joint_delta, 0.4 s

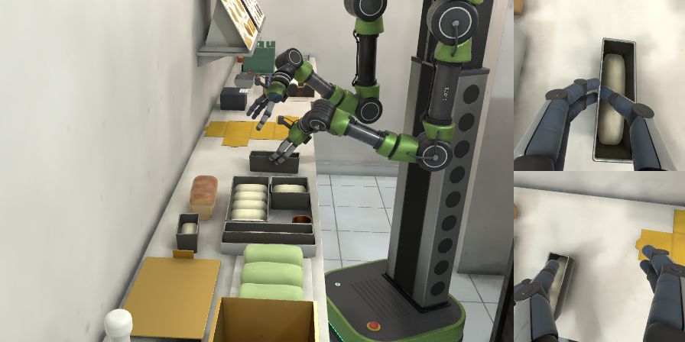R joints 11 -11 139 41 -93 91, 472 -224 138, 56 -10 -82, -17 -99 0, 119, tips 0 -69 146, 12 68 147, -12 68 147. L joints -30 -6 117 39 -74 82, 460 -72 54, 56 -28 -78, -44 -90 0, 0, tips 0 7 145, 12 -7 146, -12 -7 146. Torso joints 594. Base. Camera 1093 1422 726, -32 -85 -41, -94 35 1

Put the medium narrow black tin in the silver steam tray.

Rt500500500i500500500m500500500 L528486592423499633501t500476486i500519490m500518490 B500500500
